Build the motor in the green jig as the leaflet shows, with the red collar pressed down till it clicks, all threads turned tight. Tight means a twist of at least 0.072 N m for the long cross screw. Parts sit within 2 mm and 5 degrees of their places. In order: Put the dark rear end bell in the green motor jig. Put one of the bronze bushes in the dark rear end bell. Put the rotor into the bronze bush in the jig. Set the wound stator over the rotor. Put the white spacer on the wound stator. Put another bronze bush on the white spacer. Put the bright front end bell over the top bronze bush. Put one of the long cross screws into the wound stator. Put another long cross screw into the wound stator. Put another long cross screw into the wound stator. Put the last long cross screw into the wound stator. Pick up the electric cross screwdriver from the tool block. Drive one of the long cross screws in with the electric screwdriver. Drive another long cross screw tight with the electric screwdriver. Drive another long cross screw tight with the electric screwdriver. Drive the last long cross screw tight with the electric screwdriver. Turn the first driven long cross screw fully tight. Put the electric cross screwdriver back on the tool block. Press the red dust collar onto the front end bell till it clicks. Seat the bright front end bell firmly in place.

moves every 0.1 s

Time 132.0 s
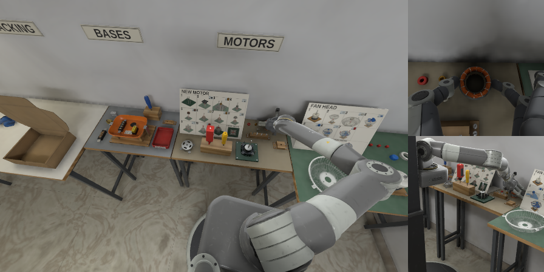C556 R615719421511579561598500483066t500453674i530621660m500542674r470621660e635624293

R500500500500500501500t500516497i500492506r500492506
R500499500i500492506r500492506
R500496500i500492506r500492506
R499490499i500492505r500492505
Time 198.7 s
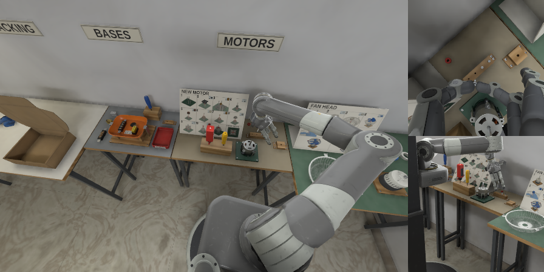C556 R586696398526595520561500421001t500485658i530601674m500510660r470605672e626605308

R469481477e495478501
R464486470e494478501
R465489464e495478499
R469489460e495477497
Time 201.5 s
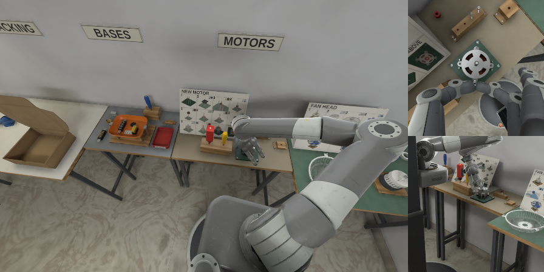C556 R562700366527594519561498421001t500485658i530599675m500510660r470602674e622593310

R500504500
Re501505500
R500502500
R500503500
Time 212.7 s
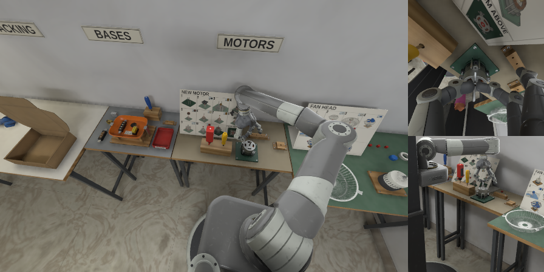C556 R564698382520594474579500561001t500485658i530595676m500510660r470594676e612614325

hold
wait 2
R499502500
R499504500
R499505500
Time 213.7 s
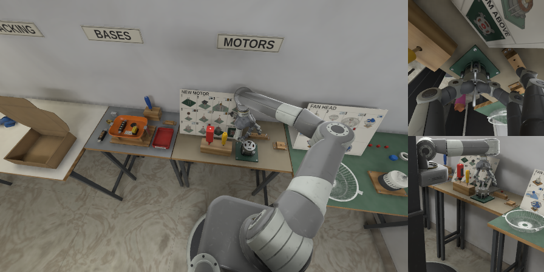C556 R564701382520595474579500561001t500485658i530595676m500510660r470594676e611616325

R500504500
R500503500
R500503500
R500502500
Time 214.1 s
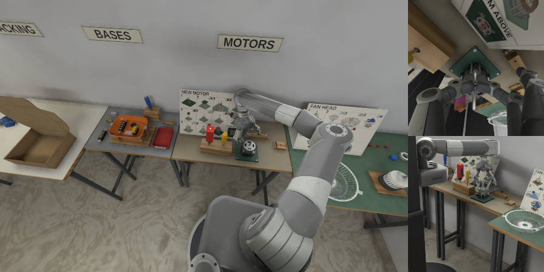C556 R563702382520594474579500561001t500485658i530595676m500510660r470594676e611617326

R500502500
R500502500
R500502500
R500502500
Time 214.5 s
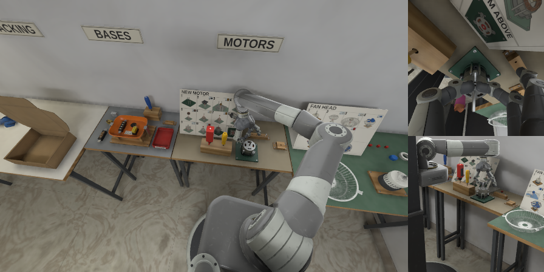C556 R564703382520595474579500561001t500485658i530595676m500510660r470594676e611617326

R500503500
R500504500
R500504499
R500505499
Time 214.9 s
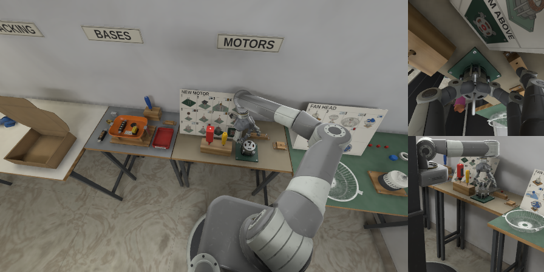C556 R564705382520595474579500561001t500485658i530595676m500510660r470594676e611618326

R500505500e500508500
R500505500
R500505500
R500504500
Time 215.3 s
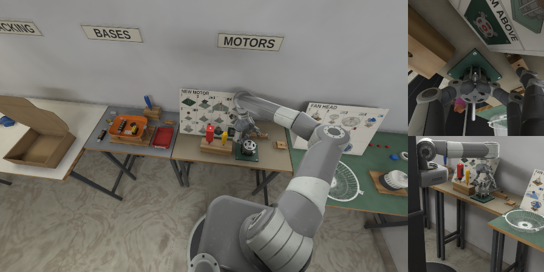C556 R564706382520595474579500561001t500485658i530595676m500510660r470594676e611620325

R500505500
R500505500
R500505500
R500503500
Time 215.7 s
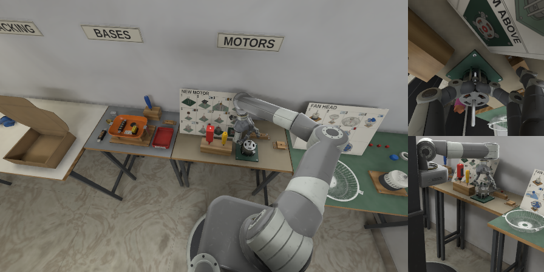C556 R564708382520595474579500561001t500485658i530595676m500510660r470594676e611621326

hold
hold
R500499499t500505497m500492495
Rt500502499m500497499
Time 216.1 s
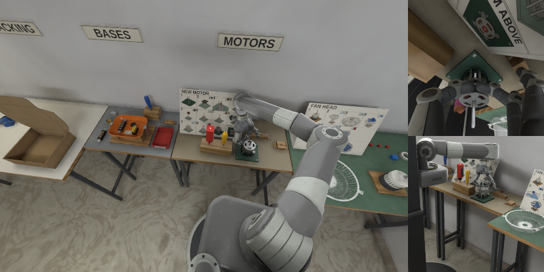C556 R564709382520595474579500561001t500485658i530595676m500509660r470594676e611621326

R500498500t500499500m500501500
R500498500t500498500m500502500
R500495500t500496500m500504500
R500492500500500501500t500492500i500510495m500510500r500510495
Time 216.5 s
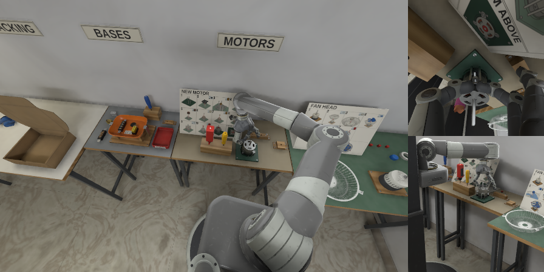C556 R564707382520595474579500561005t500483659i530595676m500511660r470594676e611620326

R502486500t500494500i500516491r500517491
R505482501502500501500i500521488r500517490
R513481505505500503500i500515490r500516489e515495487
R523485507507500506500i500511493r500513490e524505478
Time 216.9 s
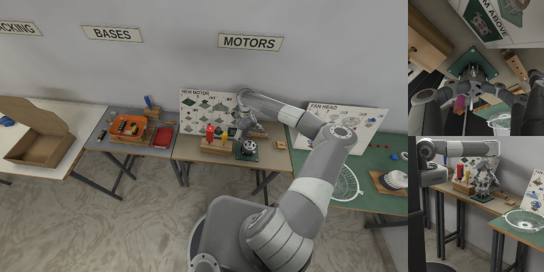C556 R566700383518596478579499561019t500478658i530615664m500520660r470613666e615617322

R535491510510501508500i500509493r500510493e530518467
R542497513513501510500r500506495
R544503514514500512500i500503497r500503497
R545508515515500512500i500505496e523544455
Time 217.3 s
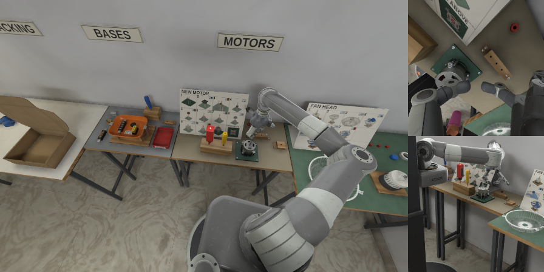C556 R583699389503600495579501561020t500477658i530621661m500520660r470621660e628627305

R545515515516500511500r500503497e516552454
R543520513515500511500i500503497r500503497
R538520511514501510500r500503497e506535464
R531518510512501508500e506517471
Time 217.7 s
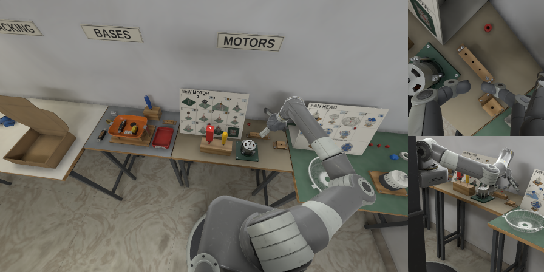C556 R601706395486598517579501561020t500477658i530625657m500520660r470618662e632646288

R522513508509500506500r500506494e504509480
R514508505506500504500e503504487
R506504502
hold
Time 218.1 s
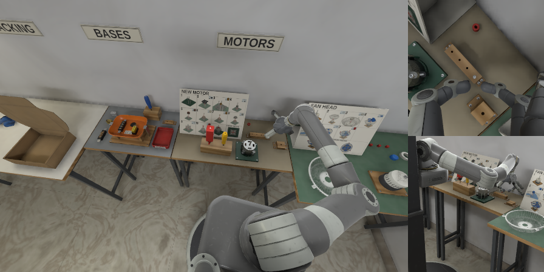C556 R608710398480595525579501561020t500477658i530625657m500520660r470619662e634648282

hold
hold
R500501500501500500500
hold
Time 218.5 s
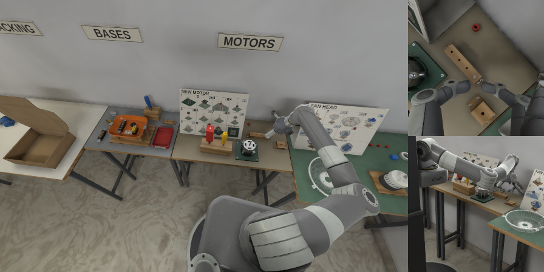C556 R608710398480594526579500561020t500477658i530625657m500520660r470619662e634649282

hold
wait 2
R499501501
R497504503
R496508504499500500500
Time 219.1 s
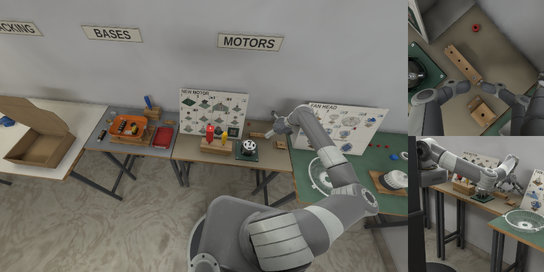C556 R607711398480594526579500561020t500477658i530625657m500520660r470619662e634649282

R496510504e499496506
R497510503e501493505
R497508502e501495503
R498506501
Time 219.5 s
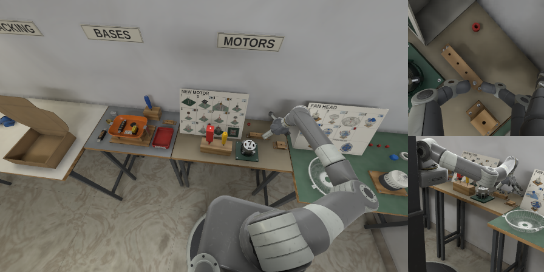C556 R606715400480595525579501561020t500477658i530625657m500520660r470619662e634647284

R500503501
hold
hold
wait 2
R501501499
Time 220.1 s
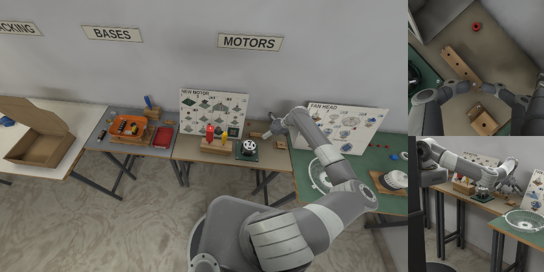C556 R606716400480595526579500561020t500477658i530625657m500520660r470619662e633647285

hold
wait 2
Rt500506500m500495500
hold
Rm500495500
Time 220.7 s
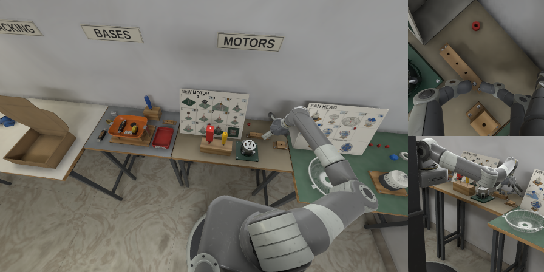C556 R606716400480595526579500561013t500481659i530625657m500517660r470619662e633648284

Rt500504499m500495499
Rt500504500m500495500
Rm500495500
Rt500504499m500495500
